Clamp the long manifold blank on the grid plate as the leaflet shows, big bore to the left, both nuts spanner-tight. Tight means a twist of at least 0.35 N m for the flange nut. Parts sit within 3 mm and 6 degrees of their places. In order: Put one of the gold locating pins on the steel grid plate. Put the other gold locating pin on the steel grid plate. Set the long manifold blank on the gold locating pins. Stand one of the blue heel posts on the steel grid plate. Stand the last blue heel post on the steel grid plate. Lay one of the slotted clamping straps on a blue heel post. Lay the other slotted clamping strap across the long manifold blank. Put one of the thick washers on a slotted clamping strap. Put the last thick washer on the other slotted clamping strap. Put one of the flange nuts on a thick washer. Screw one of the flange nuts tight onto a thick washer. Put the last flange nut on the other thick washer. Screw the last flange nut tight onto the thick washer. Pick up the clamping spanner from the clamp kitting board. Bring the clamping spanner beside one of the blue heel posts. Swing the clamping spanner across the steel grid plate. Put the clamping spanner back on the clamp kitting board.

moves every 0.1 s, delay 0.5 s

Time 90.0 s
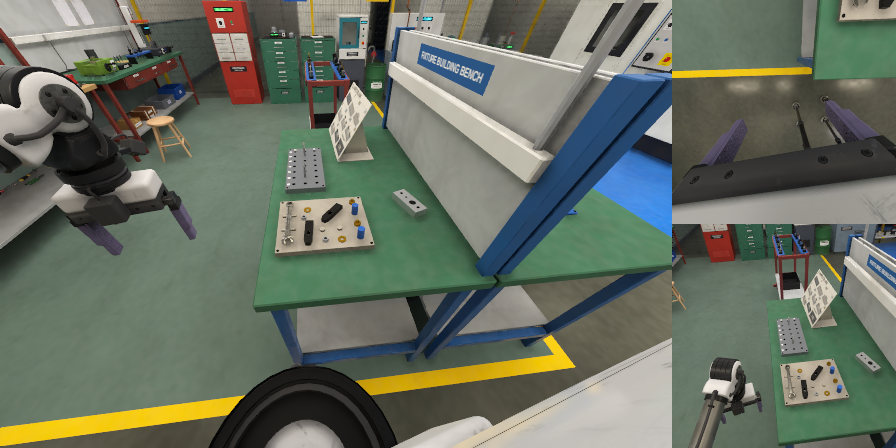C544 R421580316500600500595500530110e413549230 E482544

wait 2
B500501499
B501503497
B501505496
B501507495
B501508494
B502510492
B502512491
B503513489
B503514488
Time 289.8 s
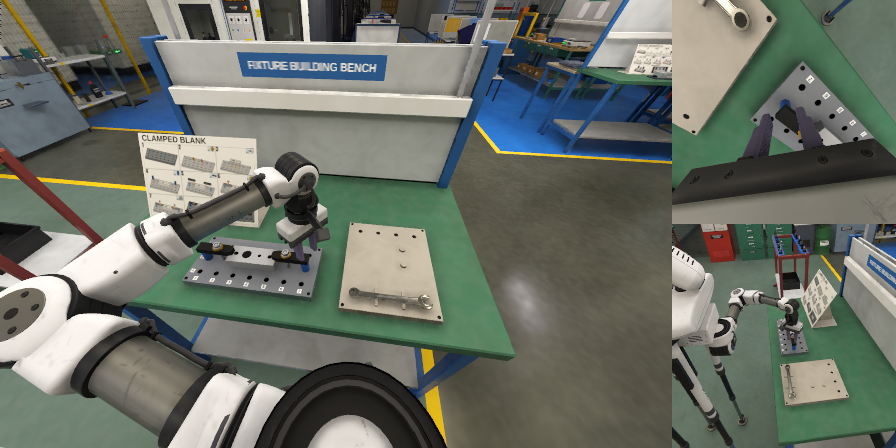C544 R486617339499600501438500421034e421568276 E508544

R525499492500453499500e512478510
R525500491500453500500e512482512
R525500491500453500500e510496517
R526500491500453500500e510501519
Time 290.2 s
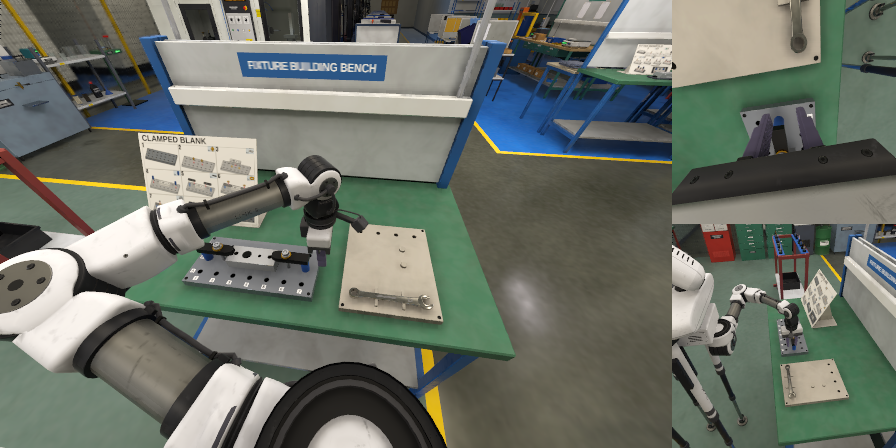C544 R496617335499600501501501400034e424561280 E508544

R525500492500452499500e511505520
R525500491500452500500e513496518
R525500491500453500500e513500520
R526500491500453500500e514497519
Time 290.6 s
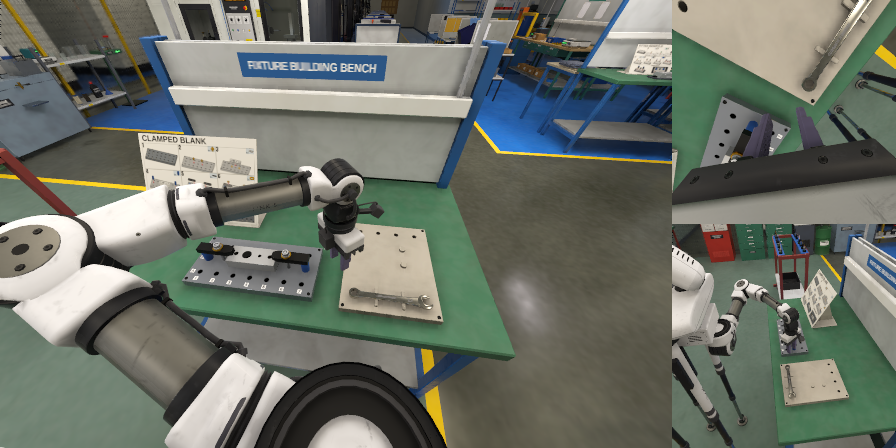C544 R506616332500600501562501422034e429552285 E508544

R526500492500453499500e514505521
R525500491500453500500e516500520
R525500491500453500500e518504522
R525501491501453500500e518499519
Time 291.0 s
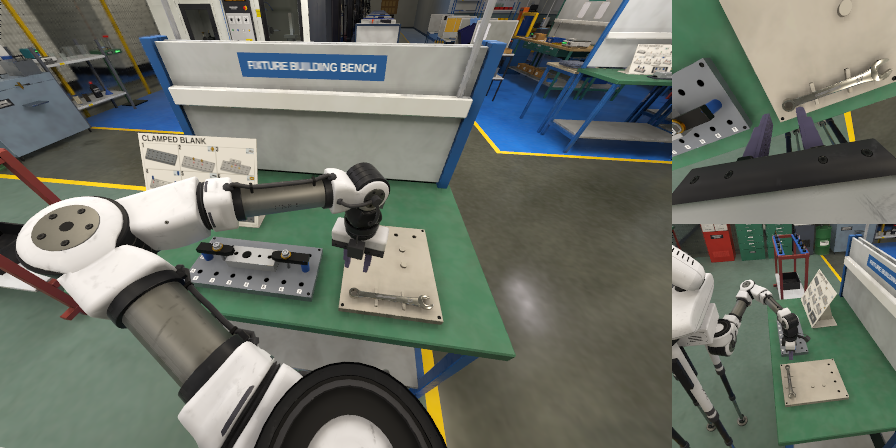C544 R517616328500600501597501478034e433552292 E508544

R524502492501452499500e519490514
R520505493500455499500e519483509
R517508494500459500500e517486509
R514515495500470500500e512509515
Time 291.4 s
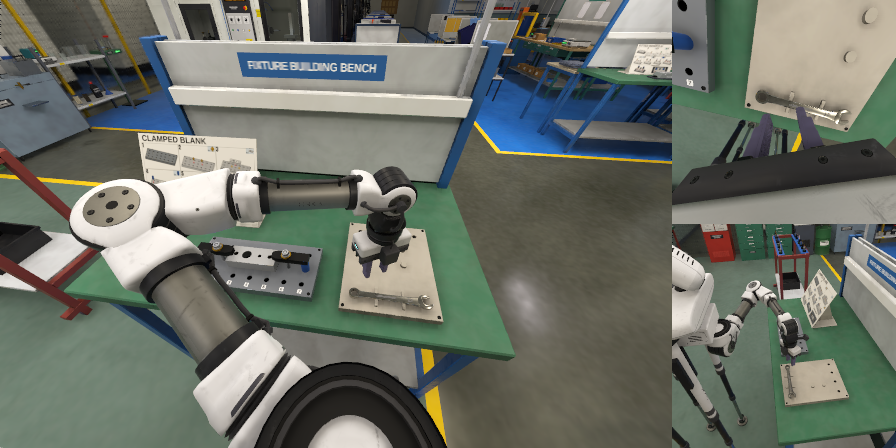C544 R527616324500600500591500542034e440552301 E508544

R511524496500485500500e508520517
R507528497
R503524499
R501515499
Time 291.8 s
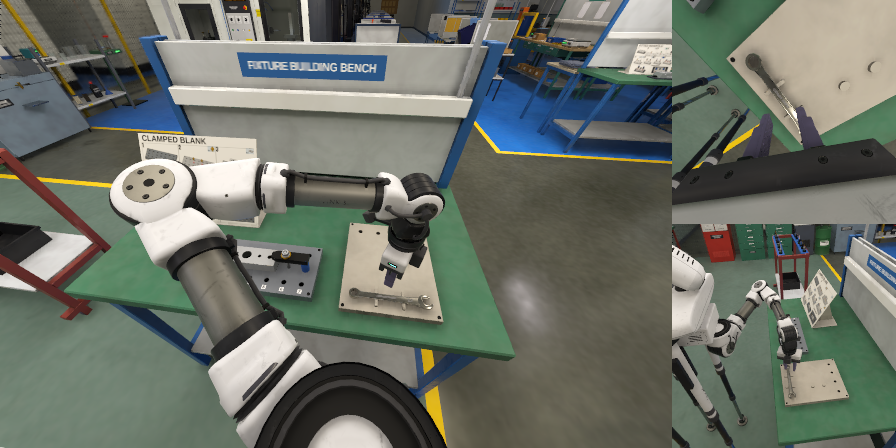C544 R537618320500600501546499589034e448548307 E508544

hold
R500501500
hold
hold
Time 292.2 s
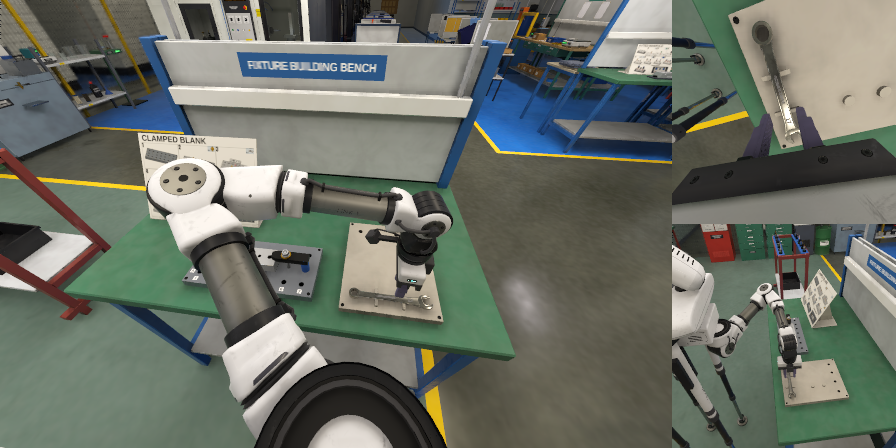C544 R541626319499600500520500598034e452553313 E508544

R501507500500499499500
R501514500e503494500
R502520500e511480500
R501520500e517468498
R501517500e517471498
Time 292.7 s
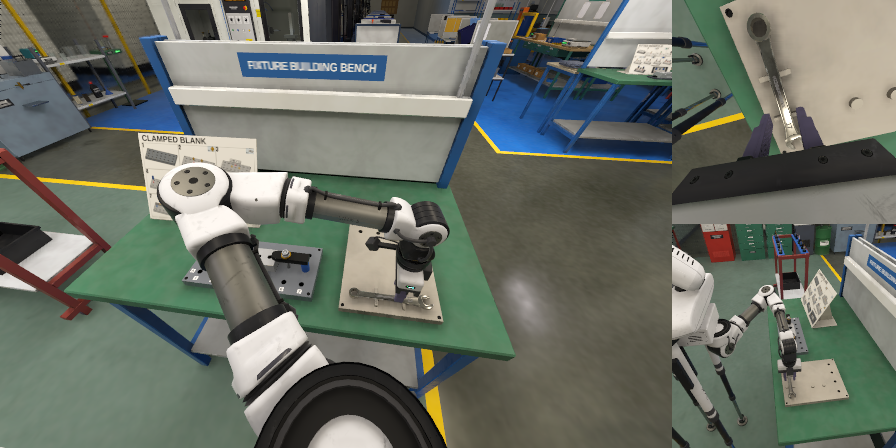C544 R542630318499600500520500598034e453555314 E508544

R500511500500499499500e512479497
R500505500e506490498
R500502500
hold
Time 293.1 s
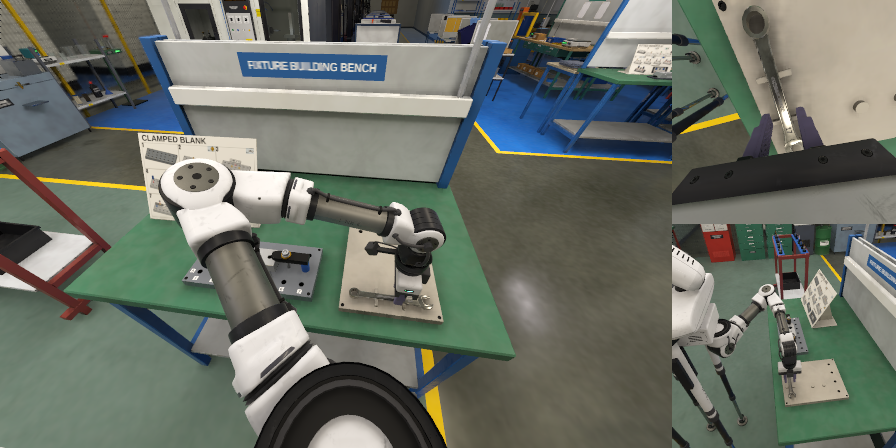C544 R542635318500600500519500598034e455552314 E508544

R500500500500500500466
hold
hold
hold
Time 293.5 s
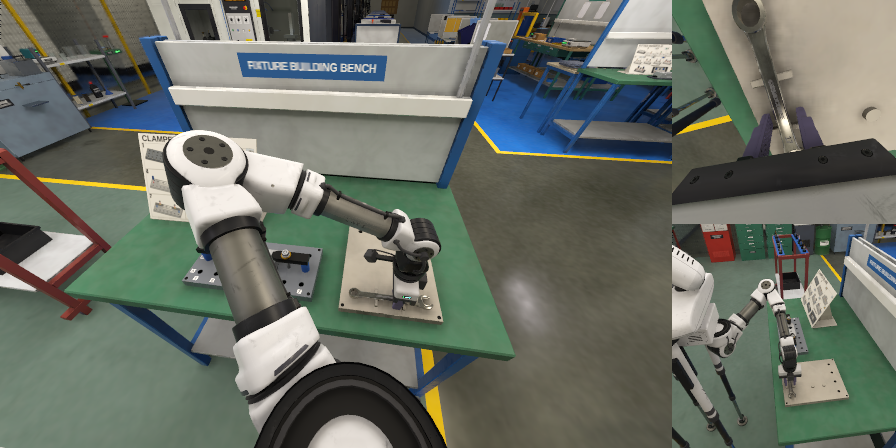C544 R542640319501600500518499598034e460543314 E508544

hold
hold
hold
hold
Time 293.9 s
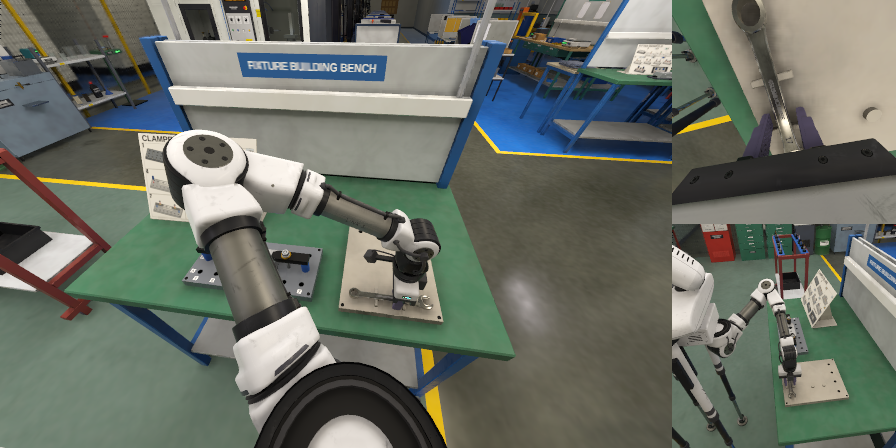C544 R542640319501600500518499598027e460543314 E508544

R500493500e495505499
R500484500e489511498
R500472500500499500500e485512496
R498462500500497500500e485505492
R489455502500494500500e478504485
R477456504500492500500e471500475
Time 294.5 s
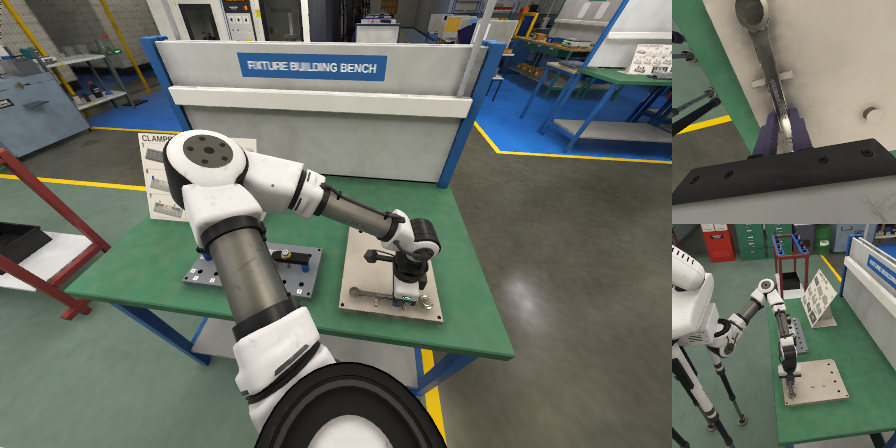C544 R542640318501600500518499598018e460543314 E508544

R461469505500491500500
R449485506500492501500
R443496507499492501500
R442499507499493501500
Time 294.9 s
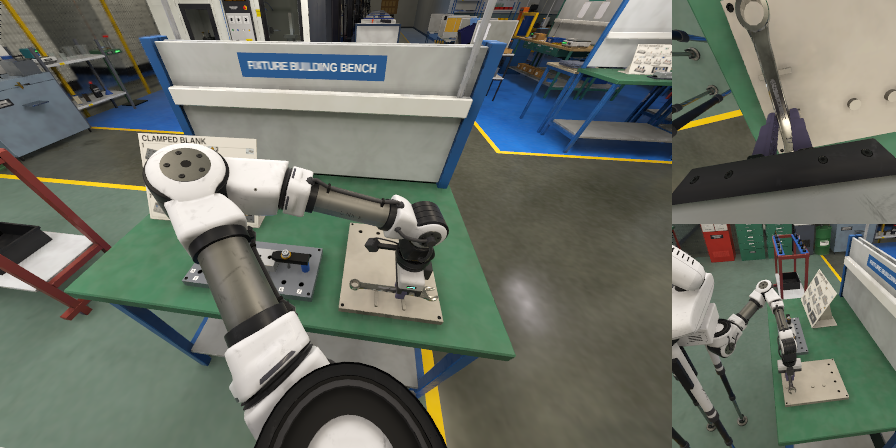C544 R542628318501600501516499599018e454547312 E508544

R442500507500493500500e467510449
R443500507500493501500e472508450
R443500507500493501500e478507452
R443500507500493501500
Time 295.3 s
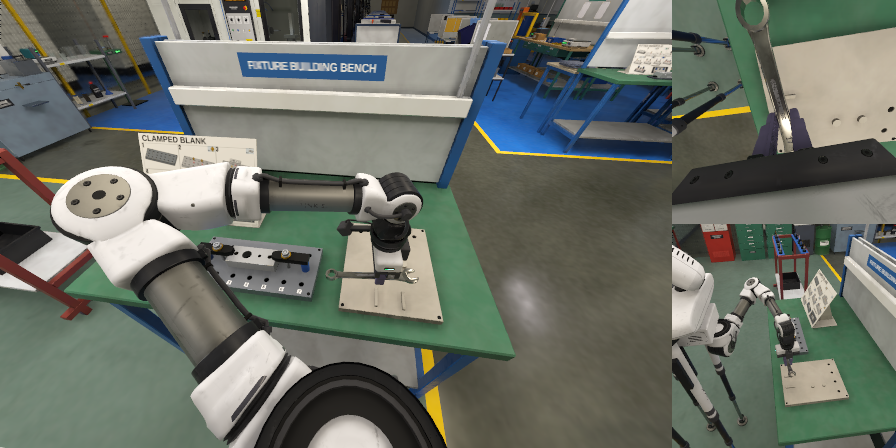C544 R525617321501600501504499600018e440547298 E508544

R442500507500493501500
R442500507500493501500
R443500507500493500500e492508464
R443500507500493500500e494506467
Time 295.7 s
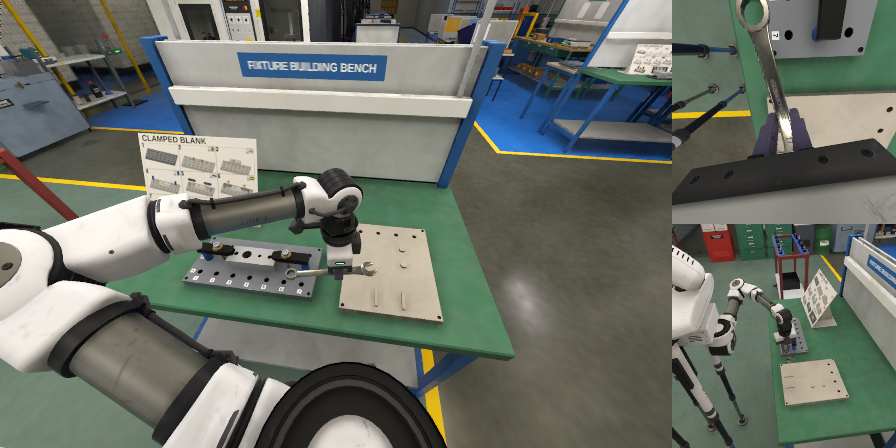C544 R502616324501600500494500600018e426552278 E508544

R442500507500493501500e496506473
R442500507500493501500e497506478
R442500508500492501500e498505482
R442500508500492501500e498506486
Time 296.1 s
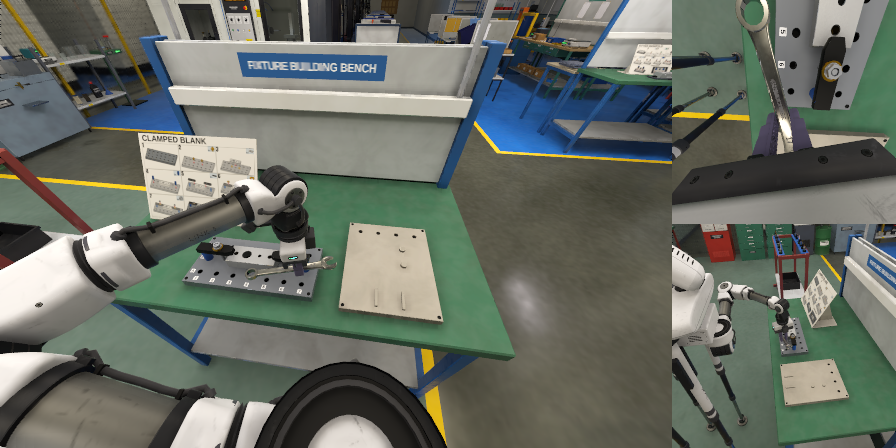C544 R478617327500600500484500599018e419556260 E508544

R443499508500493500500e499504490
R443499508500493500500e499504494
R442499508500493500500e499504498
R442499508501493501500e499504502
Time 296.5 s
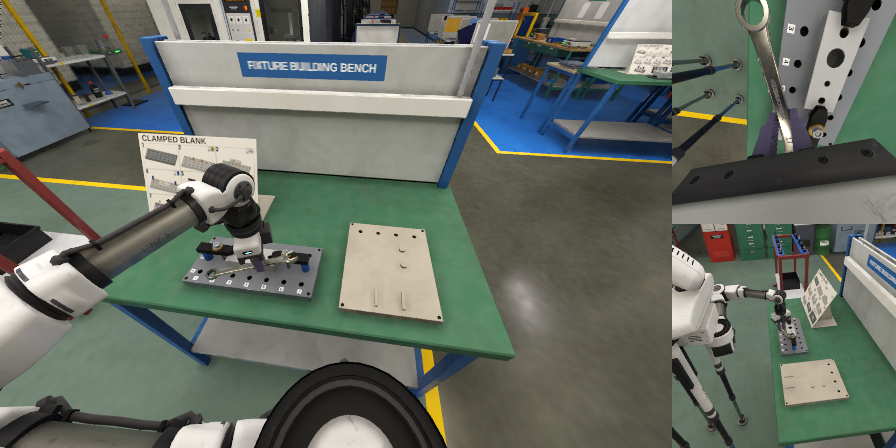C544 R454617330500600500474500597018e417559248 E508544

R442499508501493501500e499504506
R444501508500493501500e499505511
R452504507500494500500e499505511
R464508506500495500500e499506511
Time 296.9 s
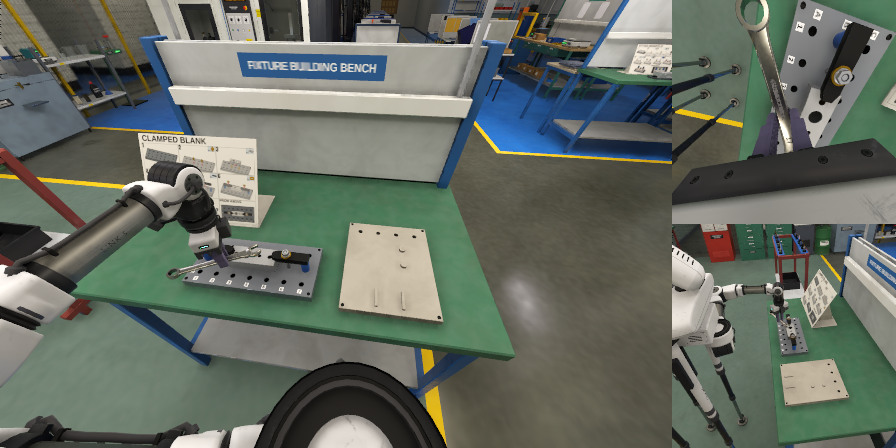C544 R430617334501600500464500593018e416561244 E508544

R478512504e499506507
R489513503
R496508502
hold
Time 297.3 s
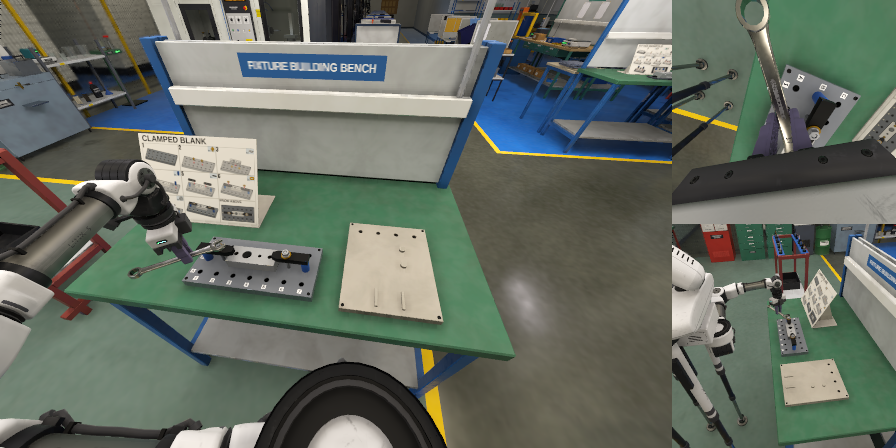C544 R407617337501600500455500589018e416564246 E508544

hold
hold
R501503501500501501500
R502507502500502501500
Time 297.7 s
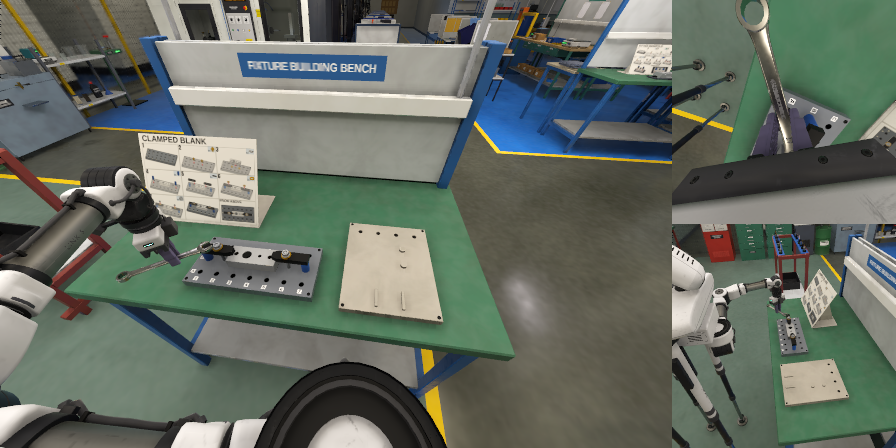C544 R398622338501600500452500588017e415567249 E508544

R503508504500502501500
R503505505
R504502505500501500500
R505500504
R505499504
R505499505
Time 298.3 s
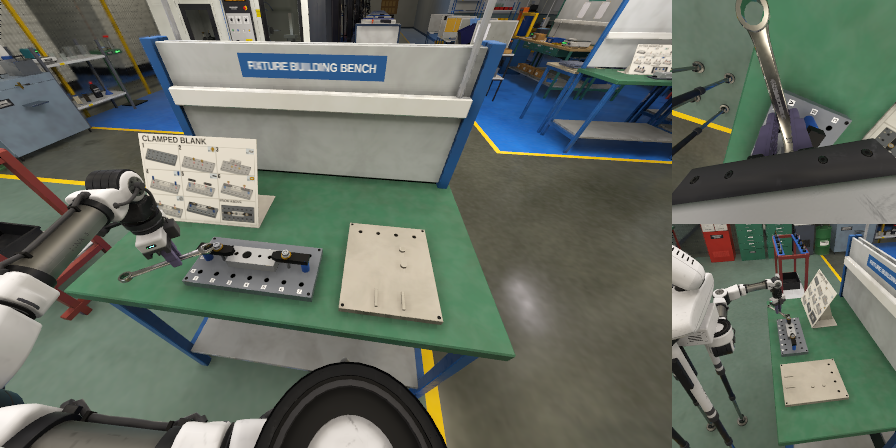C544 R399623339500600500453499588018e415568249 E508544

R506499505
R505500505
R505500504
hold
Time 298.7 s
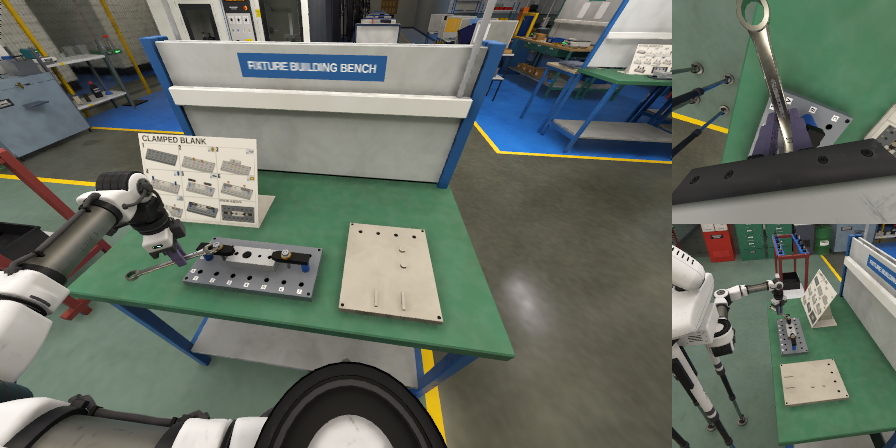C544 R400625341499600501454499589017e415568251 E508544

hold
R499499503500505500500
R497499506500510500500
R496499509500516500500
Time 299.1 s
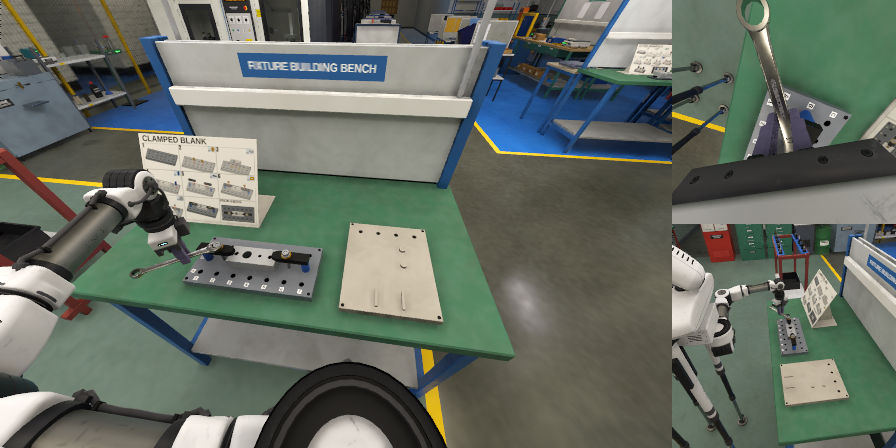C544 R402625343499600501454499589017e415569252 E508544

R496500512500519500500e502499512
R496500513500520500500
R497500513500520500500
R498500514500520500500
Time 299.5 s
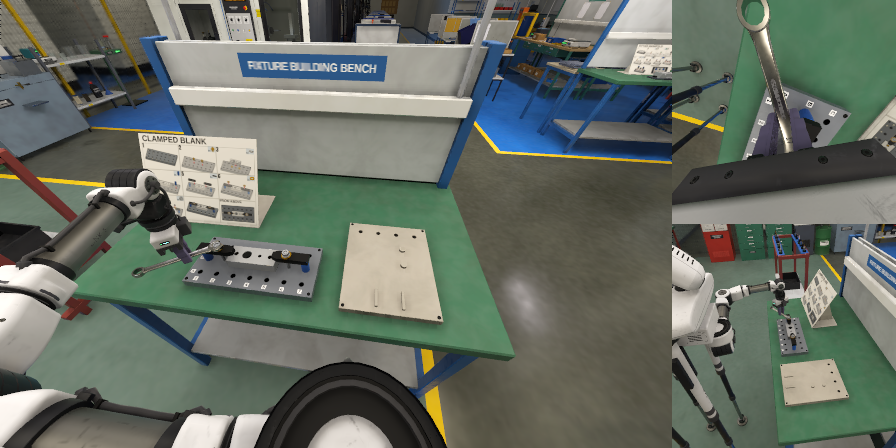C544 R402625343499600500456499590018e415569253 E508544

R499501514501521499500
R500501514501520500500
R501500513501519500500
R501500512500517500500e502500513
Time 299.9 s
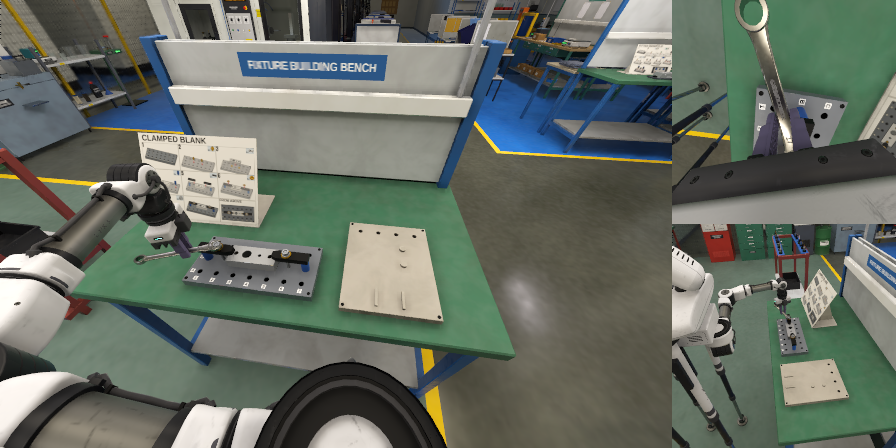C544 R401624347499600500478500598018e416568258 E508544

R502500511500515500500e502500511
R502500509500513500500e502500509
R502500509501512500500e502499506
R502500508501511500500
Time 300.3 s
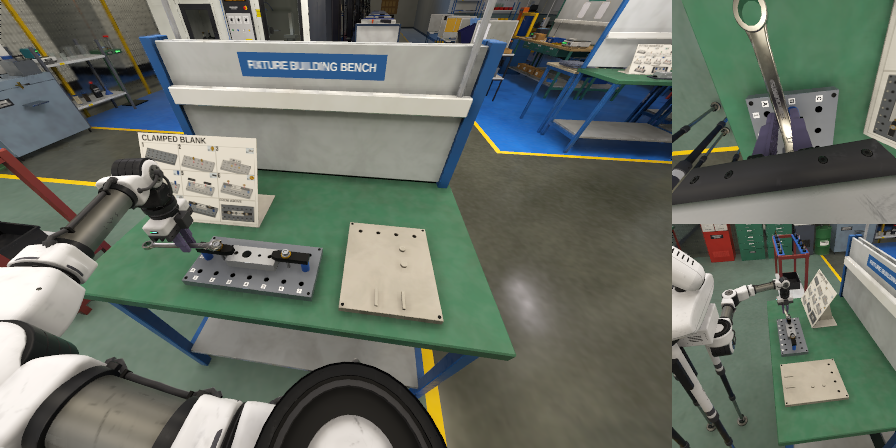C544 R400624352500600501505499600018e416570263 E508544

R502500507501509500500
R502500505501506500500
R502500504501504500500
hold
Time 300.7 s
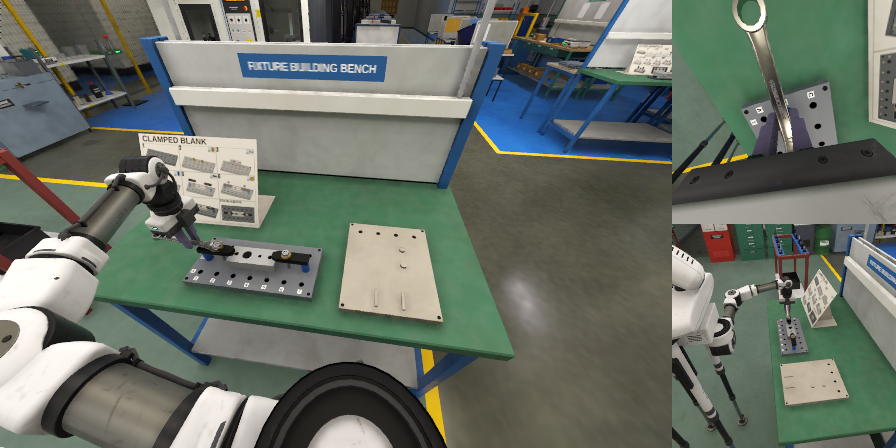C544 R400624356500600500524500597018e417571267 E508544

hold
R500500500501498500500
R499500497501494500500
R497500497500494500500
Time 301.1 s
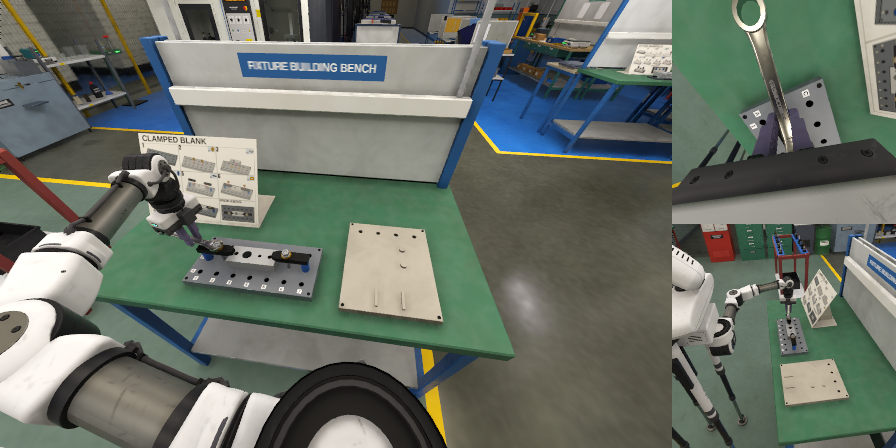C544 R401624358500600500533500594018e418570268 E508544

R494500498
R491500499
R490500499
R491500500
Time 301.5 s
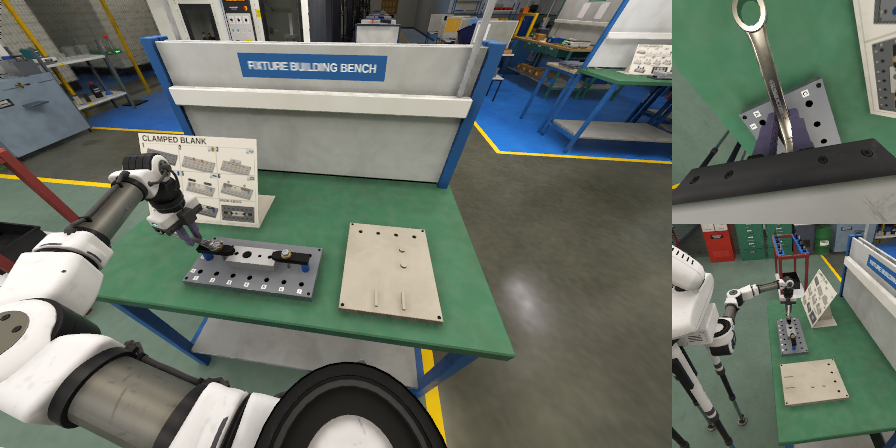C544 R401624358500600500533500594018e418570268 E508544

R492500500
R495500500
hold
hold
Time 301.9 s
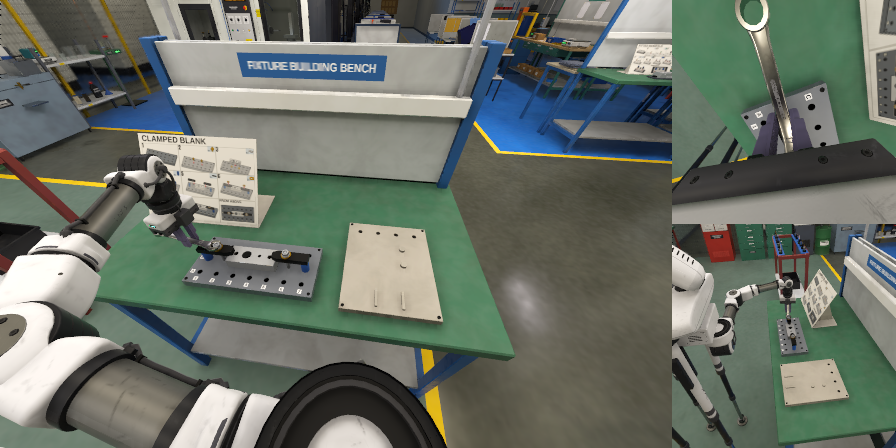C544 R398624357500600500528500596018e417571268 E508544

hold
R499493500
R500486501500501500500
R512483504500506500500
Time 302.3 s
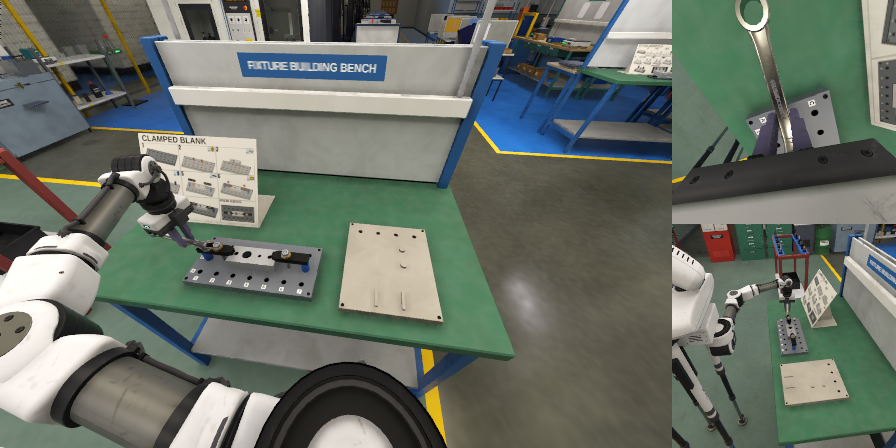C544 R395625357500600500528500596017e418571269 E508544

R528485506500512500500e502489500
R543490508500518500500e501492500
R550495508500520500500e501496501
R554499509500522499500e501500503
R554500509500522499500e502500506
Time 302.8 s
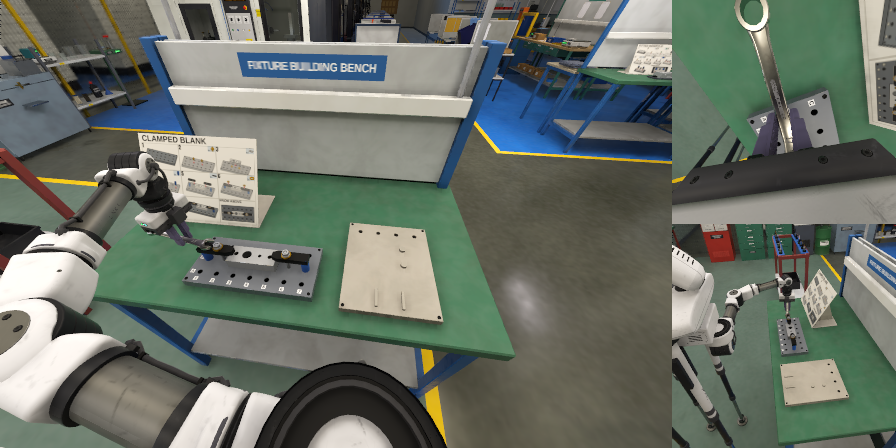C544 R395622357500600500529500596017e418570269 E508544

R555500509500522500500e503500510
R555501508500521500500e504500512
R555500508500521500500e506498517
R553500508500521500500e507498519
